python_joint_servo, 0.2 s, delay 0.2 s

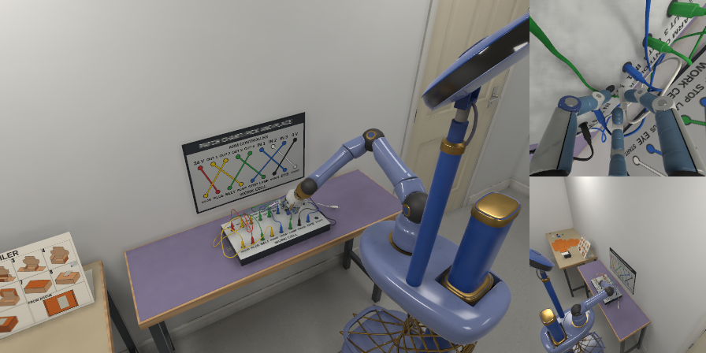R joints -158 -67 -118 110 -120 56 103, 611 175 82, 61 1 -80, 80 0 61, 24, tips 0 -20 147, 17 10 147, -17 10 146. Torso joints 593. Base. Camera -421 965 1157, 69 -45 -57, -58 -82 -6
arm.servo_j([-2.752, -1.164, -2.064, 1.925, -2.090, 0.984, 1.800])
arm.gripper.move(0.024)
arm.move_thumb(0.000, -0.020, 0.147)
arm.move_index(0.017, 0.010, 0.147)
arm.move_middle(-0.017, 0.010, 0.146)
torso.move(0.593)
base.move(0.000, 0.000, 0.000)

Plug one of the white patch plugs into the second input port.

arm.servo_j([-2.735, -1.177, -2.079, 1.929, -2.186, 0.946, 1.793])
arm.move_middle(-0.017, 0.010, 0.147)
